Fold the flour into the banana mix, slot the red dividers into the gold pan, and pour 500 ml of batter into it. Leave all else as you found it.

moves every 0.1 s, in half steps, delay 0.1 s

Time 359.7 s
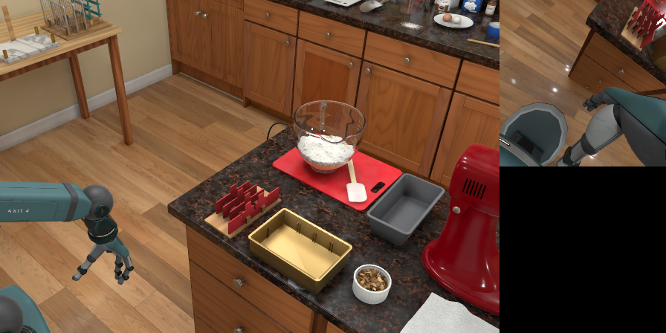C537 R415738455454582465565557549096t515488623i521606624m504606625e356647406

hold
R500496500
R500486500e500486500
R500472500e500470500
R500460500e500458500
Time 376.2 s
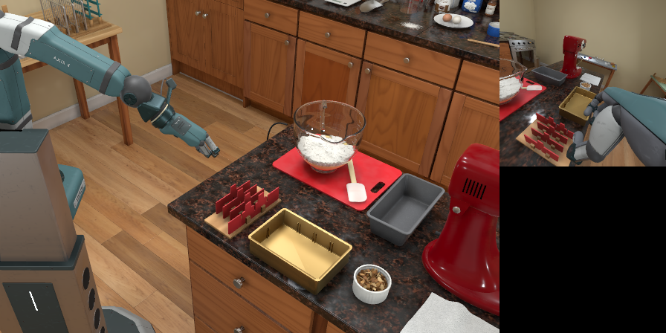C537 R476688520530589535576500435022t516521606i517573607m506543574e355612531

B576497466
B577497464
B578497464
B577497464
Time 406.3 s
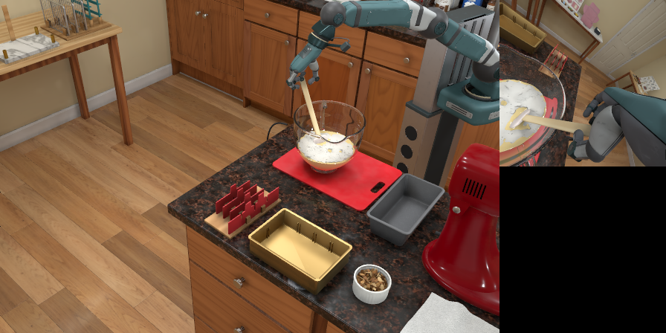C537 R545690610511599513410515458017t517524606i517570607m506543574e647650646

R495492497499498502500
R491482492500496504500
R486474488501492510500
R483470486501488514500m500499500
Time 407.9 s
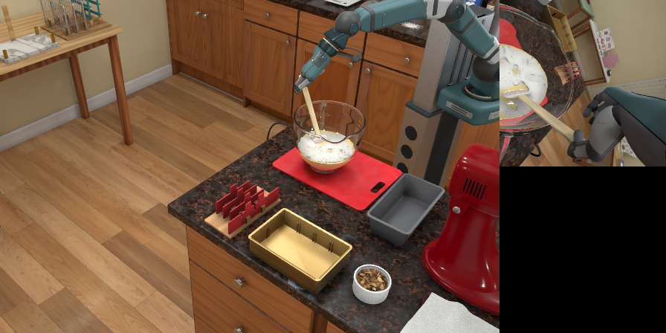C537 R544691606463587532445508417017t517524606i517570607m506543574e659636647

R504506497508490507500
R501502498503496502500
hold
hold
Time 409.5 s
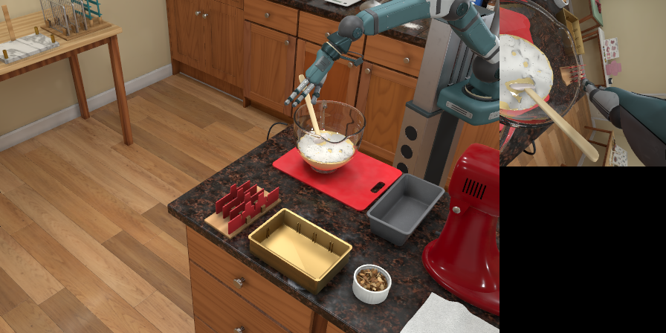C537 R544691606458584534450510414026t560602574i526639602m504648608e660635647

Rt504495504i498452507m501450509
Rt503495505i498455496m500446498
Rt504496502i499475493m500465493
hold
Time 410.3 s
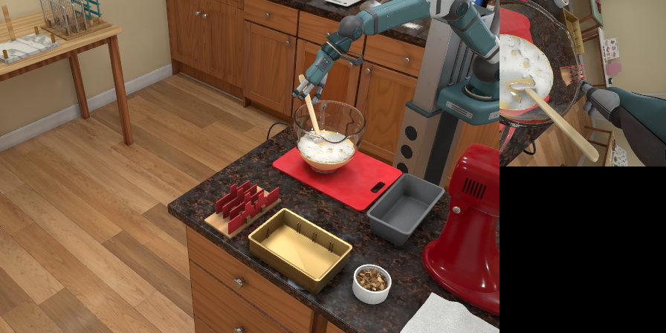C537 R544691606458584534450510414000t564596579i523581605m505585611e660635647

hold
hold
hold
hold
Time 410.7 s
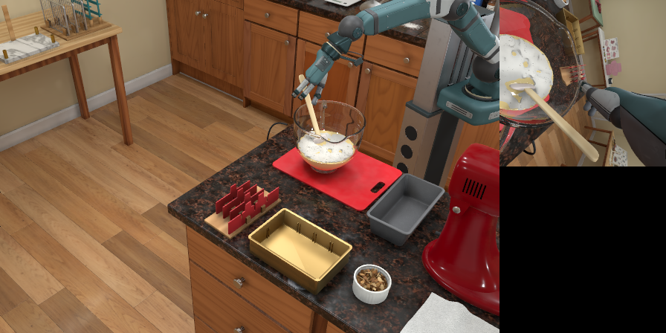C537 R544691606458584534450510414000t564595580i523581605m505584611e660635647

hold
hold
hold
hold
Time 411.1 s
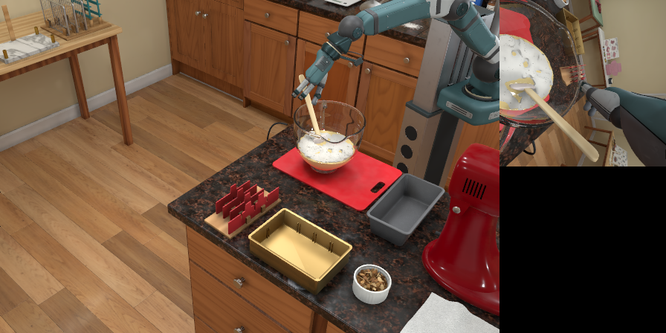C537 R544691606458584534450510414000t564595580i523581605m505584611e660635647

hold
hold
hold
hold
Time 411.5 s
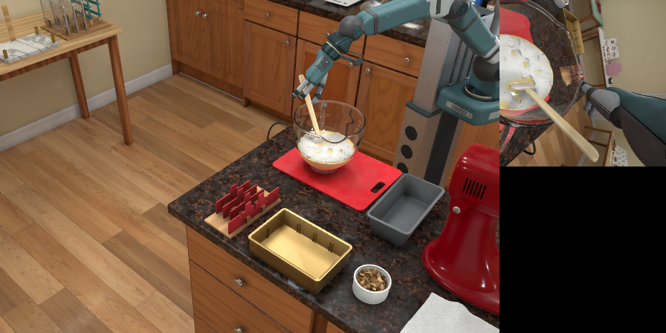C537 R544691606458584534450510414000t564595580i523581605m505584611e660635647

hold
hold
hold
hold
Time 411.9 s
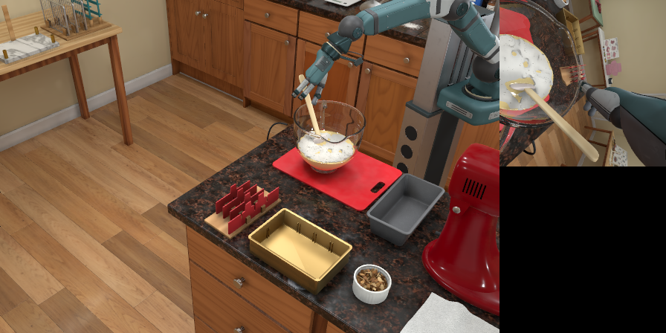C537 R544691606458584534450510414000t564595580i523581605m505584611e660635647

hold
hold
hold
hold
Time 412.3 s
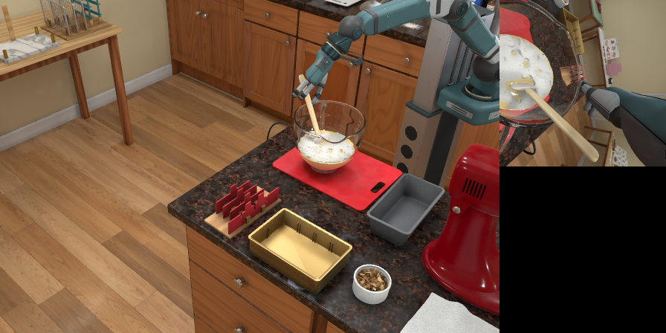C537 R544691606458584534450510414000t564595580i523581605m505584611e660635647

hold
hold
hold
hold
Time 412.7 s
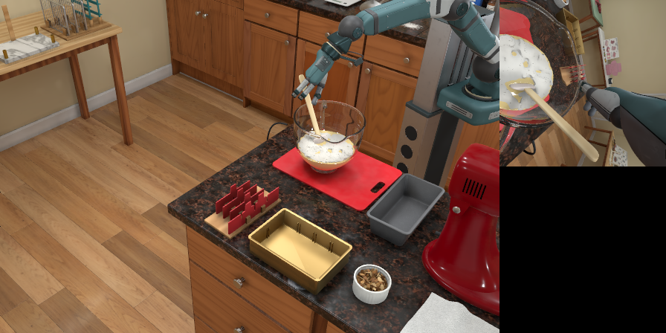C537 R544691606458584534450510414000t564595580i523581605m505584611e660635647

hold
hold
hold
hold
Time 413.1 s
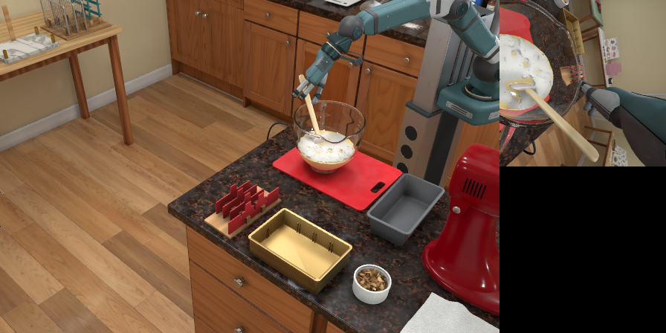C537 R544691606458584534450510414000t564595580i523581605m505584611e660635647

R498504508
R494510519503502499500
R489516528504502497500
R488520534505502496500
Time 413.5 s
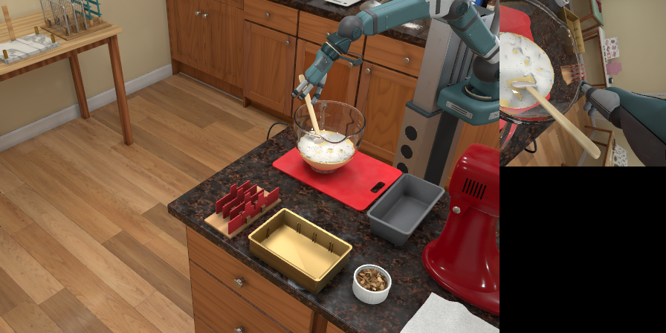C537 R544692608458584535450510414000t564595580i523581605m505584611e660635648

R490518531504502497500
R492516526501504498500
R495514525500504500500
R495514525500504500500
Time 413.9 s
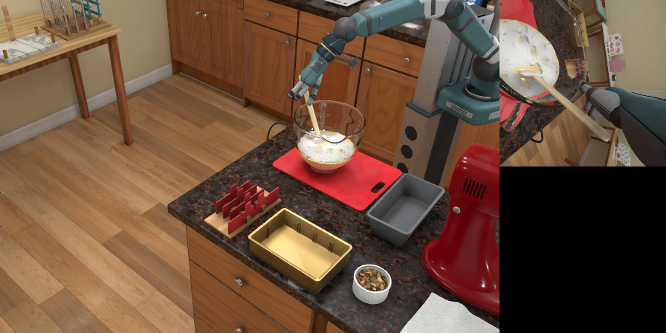C537 R542697615461584537448513415000t564595580i523581605m505584611e658636650

R497510521
R497508517500502500500
R497504510
hold
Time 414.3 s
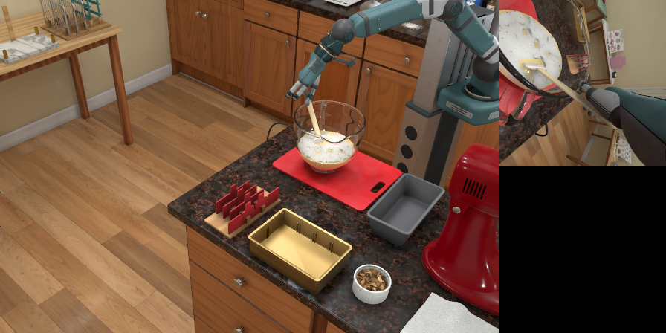C537 R541699619461584538447513416000t564595580i523581605m505584611e658636651

hold
hold
hold
Ri499487493m500486492
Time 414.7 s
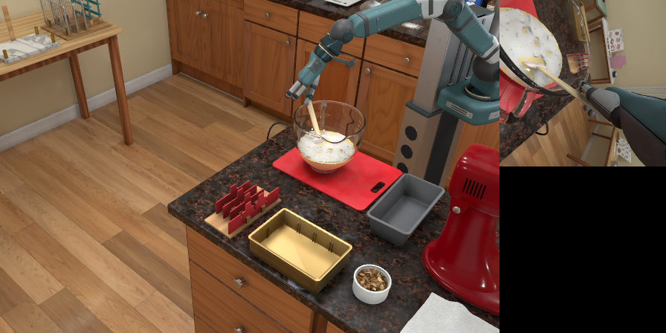C537 R541699619461584538447513417000t564595580i523581605m505584611e658636651

hold
Ri499487493m500486492
Ri500489491m500488490
Ri500491491m500490490
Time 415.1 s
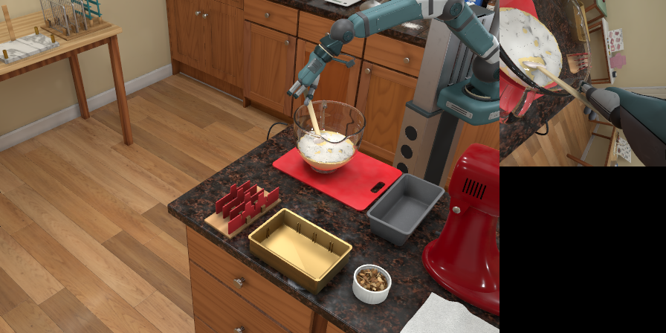C537 R541699619461584538447513417000t564595580i522568598m505570603e658636651

Ri500492490m500491489
Ri500494490m500493489
Ri500494490m500493489
Ri500494490m500493488
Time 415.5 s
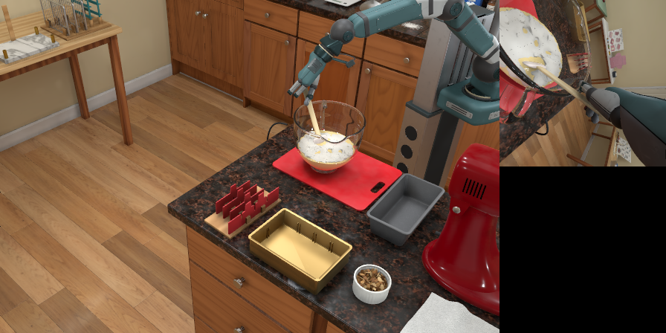C537 R541699619461584538447513417000t564595580i522557584m505558588e658636651

Ri500494489m500493488
Ri500495489m500494488
Ri501500500m501500500
Rt499501500i500500499m500500499
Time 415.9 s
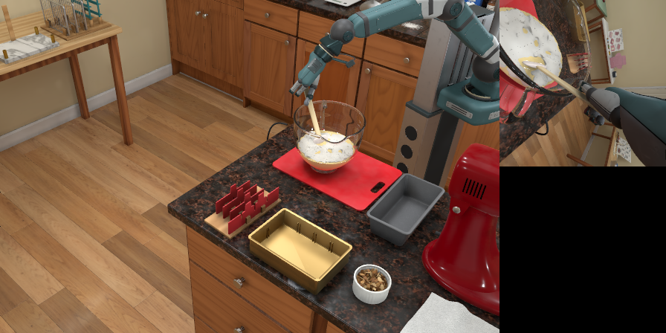C537 R541699619461584538447513417000t564595580i522550573m505550575e658636651

Rt497502499i500500499m500500498
Rt495503499i499500497m499500497
Rt495503499i500500497m500500496
Rt495502499i500500497m500500497
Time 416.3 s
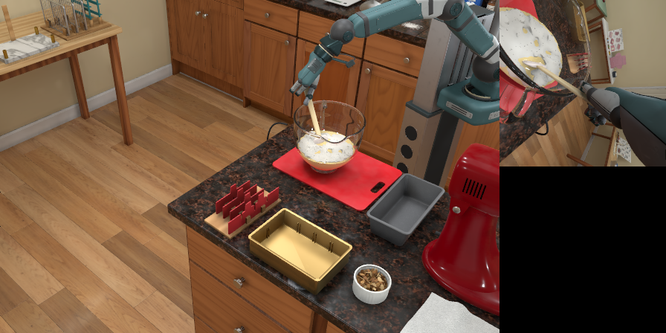C537 R541699619461584538447513417000t561597579i522550571m505550573e658636651

Rt496502499i500500496m500500496
Rt497501499i500500496m500500496
Rt497501499i500500497m500500496
Ri500500498
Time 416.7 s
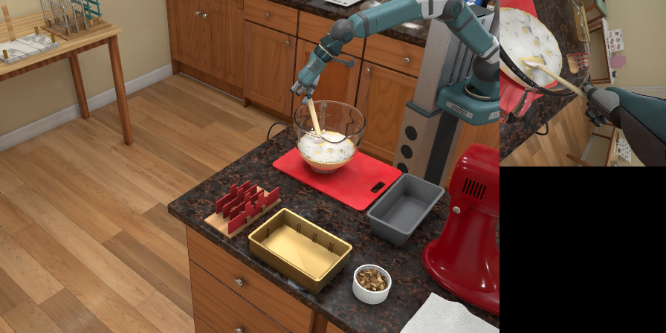C537 R541699619461584538447513417000t556599578i522550566m505550568e658636651

Ri500500498m500500498
Rt499500500m500500498
Ri500500498m500500498
Ri500500498m500500498
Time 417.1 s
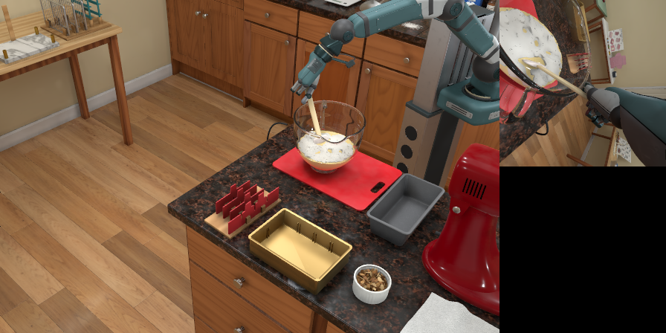C537 R541699619461584538447513417000t554600577i522550565m505550566e658636651

Rt502499501m500500497
Rt504498501i501500498
Rt507497502i501500498
Rt509496502i500500497m500501497
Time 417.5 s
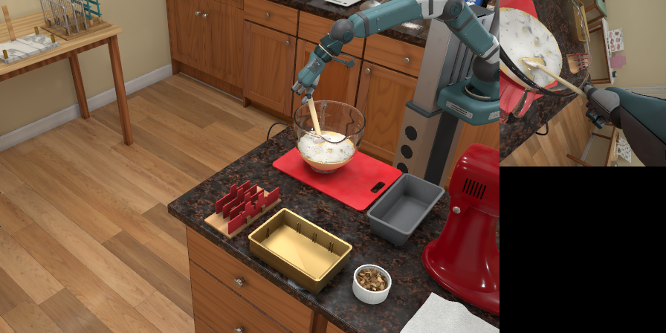C537 R541699619461584538447513417000t556599578i523549564m505549563e658636651

hold
Rm500500498
R501500503m500500498
hold
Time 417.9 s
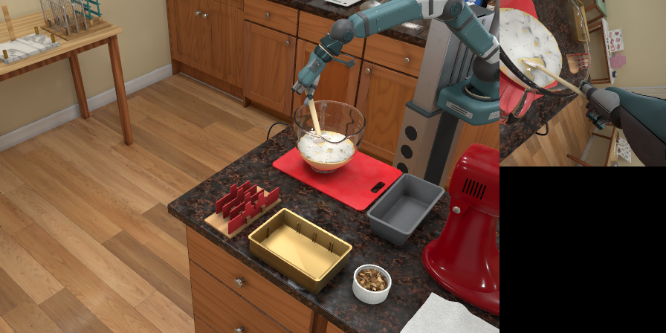C537 R541699619461584538446513417000t564596579i523549562m505549562e658636651

Rm500501498
R500498500m500501498
R502492492503494504500
R505482482505490507500
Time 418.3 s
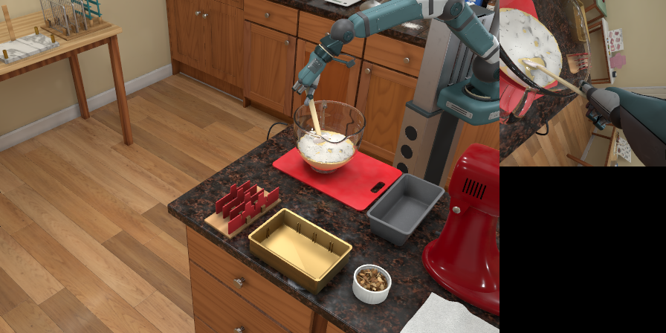C537 R541699619461584538446513417000t564596579i522549562m505548561e658636651

R508472473508484511500m500501498
R511466465508480514500
R513464461510478515500
R514462459509478517500m500501498
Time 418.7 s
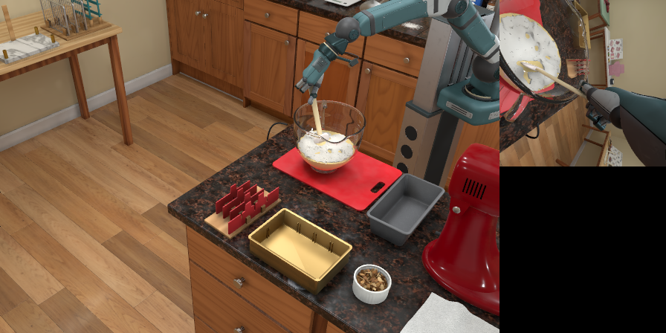C537 R542694614451579537455514412000t564596579i522549562m505547560e661634650

R514462459509480517500
R513458461510480515500
R515454460511480513500m500501500
R517450457512478511500m500501499
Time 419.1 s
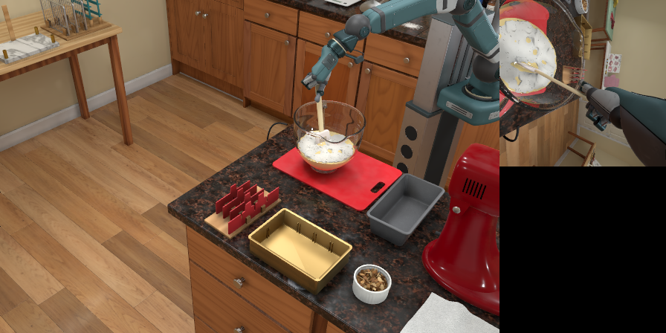C537 R544685606437570534467516407000t564596579i522548562m505547559e665631648

R519446458512478511500
R518446460514478512500
R518446460514478512500
R518446460512480511500i500501498m500501498
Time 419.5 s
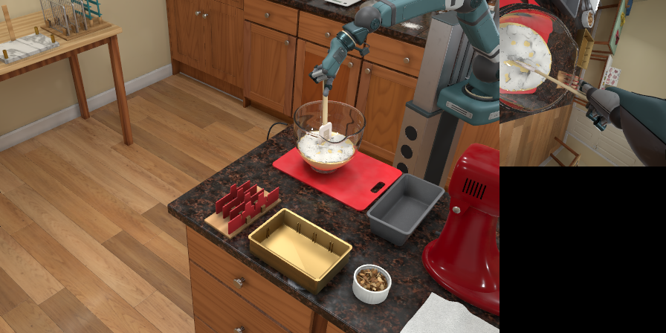C537 R547672596425559529482524405000t564596580i522548562m505547559e669628646

R515456469509484509500i501501497m500502496
R510470478508488507500
R505484487i500501497m500501496
Ri500501497m500502496
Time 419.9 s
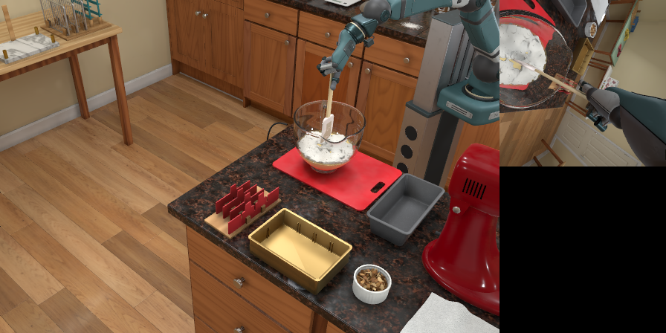C537 R549664590419553525490529405000t565596579i523548561m505547557e671628645

R501500498500500500500m500502496
Rm500501497
R498500503499500502500i500501497m500502497
R483508514499500506500
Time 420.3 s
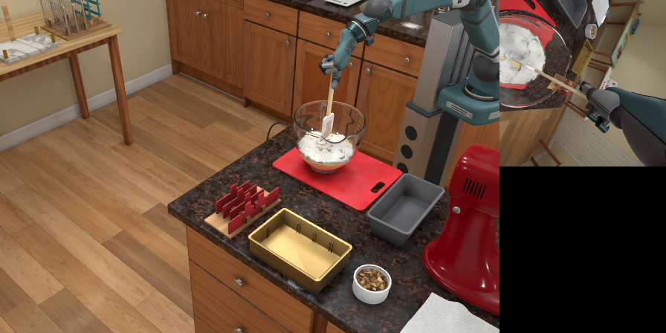C537 R550664590418552524491530405000t565595579i523548560m505545555e671628645

R469520526500502512500
R471550523499502511500
R487578511
R511582492495502497500
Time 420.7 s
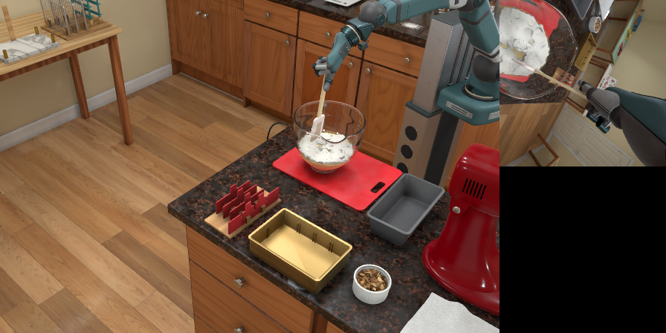C537 R544671594415547525488529405000t565595579i523547560m505545554e669628646

R534568476490504490500i500501499m500501499
R558530459485506482500i500501498
R568490449482506479500i500501497m500503498
R551446462488504484500i500501498m500502499
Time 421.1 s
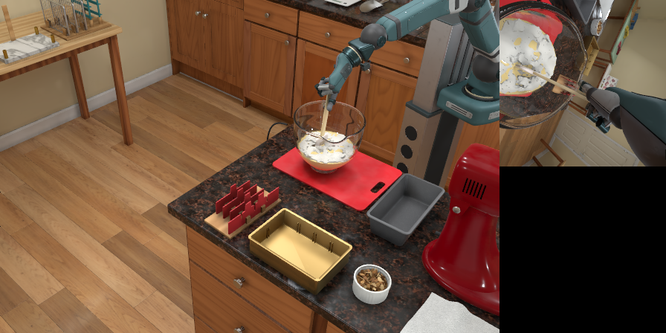C537 R550682589419554524487523404000t565595580i523547560m505545553e671627645

R523418488
R490428526507498504500i501502496m500503499
R466458557515496513500
R458496566517496514500
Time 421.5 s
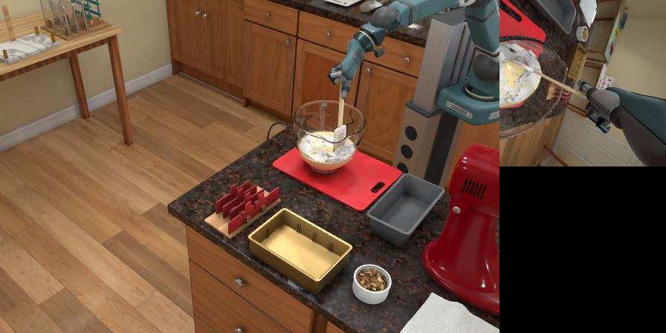C537 R556669587422558523487521403000t565595580i523547560m505545553e675625646

R466526557514496512500i500501496
R486558529
R511574501498500499500i500501497m500502499
R541554472489504487500
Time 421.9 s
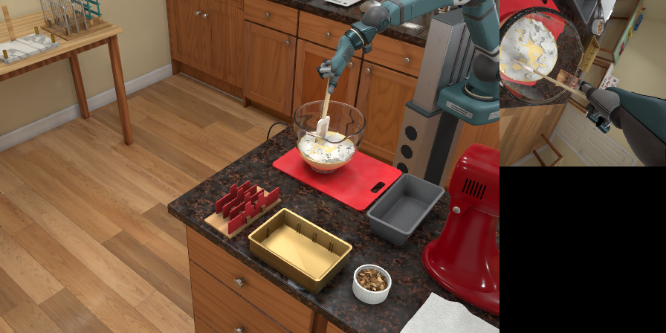C537 R549673598417549527487529405000t565595579i523546559m505545554e674625649

R561514456484506480500i500501499m500501500
R551462462488504484500
R520426477i500501499
R471432486500498504500
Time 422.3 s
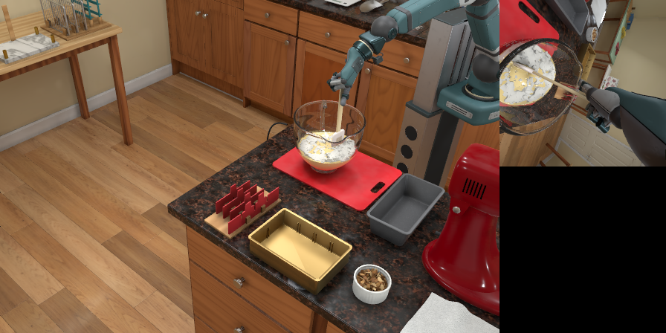C537 R559675591423559525487523404000t565595579i523546560m505545554e678623648

R433456488504496514500
R414488490508494518500
R417512492507494520500i500501495m500503498
R451548493
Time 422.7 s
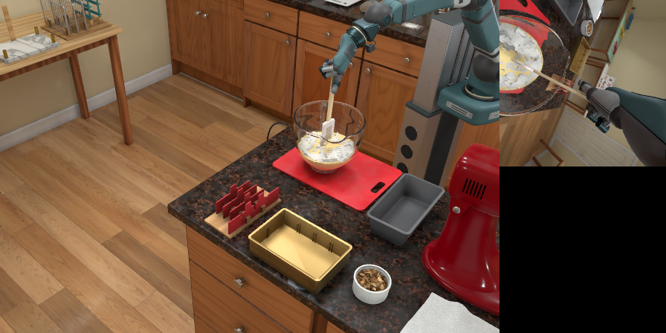C537 R548667589418552524487525404000t565595579i523546560m505545554e670628645

R490576490498498503500
R532566472491502491500
R557530456486504483500m500502498
R555478460486504483500i500501499m500501499
